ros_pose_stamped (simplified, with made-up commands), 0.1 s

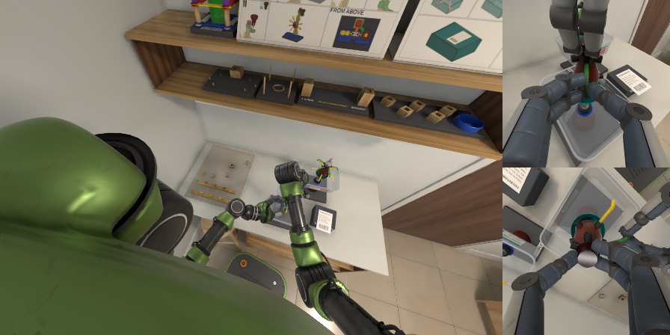R 483 26 294, 0 -1 -100, -80 59 0, 15, tips 0 -16 144, 12 15 146, -12 16 146. L 426 54 266, 84 -40 -37, -45 -89 -5, 0, tips 0 9 145, 12 -8 146, -12 -7 146. Base. Camera 93 35 1020, 49 26 -83, 48 -88 0
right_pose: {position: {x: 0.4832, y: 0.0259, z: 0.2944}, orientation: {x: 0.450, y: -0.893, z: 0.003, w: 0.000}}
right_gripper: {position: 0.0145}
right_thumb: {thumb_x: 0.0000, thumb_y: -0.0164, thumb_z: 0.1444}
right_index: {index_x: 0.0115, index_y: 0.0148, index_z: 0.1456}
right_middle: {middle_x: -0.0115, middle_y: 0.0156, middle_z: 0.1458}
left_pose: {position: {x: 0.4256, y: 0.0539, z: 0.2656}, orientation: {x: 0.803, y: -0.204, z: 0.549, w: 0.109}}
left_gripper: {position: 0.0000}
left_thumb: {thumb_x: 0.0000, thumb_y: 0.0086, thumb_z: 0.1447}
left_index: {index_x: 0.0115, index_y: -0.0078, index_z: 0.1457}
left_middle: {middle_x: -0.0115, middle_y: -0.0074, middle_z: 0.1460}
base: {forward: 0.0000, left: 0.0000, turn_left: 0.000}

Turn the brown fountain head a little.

right_pose: {position: {x: 0.4823, y: 0.0263, z: 0.2935}, orientation: {x: 0.451, y: -0.892, z: 0.003, w: 0.001}}
right_gripper: {position: 0.0003}
right_thumb: {thumb_x: 0.0000, thumb_y: 0.0049, thumb_z: 0.1343}
right_index: {index_x: 0.0115, index_y: -0.0002, index_z: 0.1396}
right_middle: {middle_x: -0.0115, middle_y: -0.0009, middle_z: 0.1389}
left_pose: {position: {x: 0.4243, y: 0.0545, z: 0.2651}, orientation: {x: 0.803, y: -0.204, z: 0.550, w: 0.108}}
left_thumb: {thumb_x: 0.0000, thumb_y: 0.0047, thumb_z: 0.1437}
left_index: {index_x: 0.0115, index_y: -0.0048, index_z: 0.1447}
left_middle: {middle_x: -0.0115, middle_y: -0.0044, middle_z: 0.1450}
base: {forward: 0.0002, left: 0.0000, turn_left: 0.000}
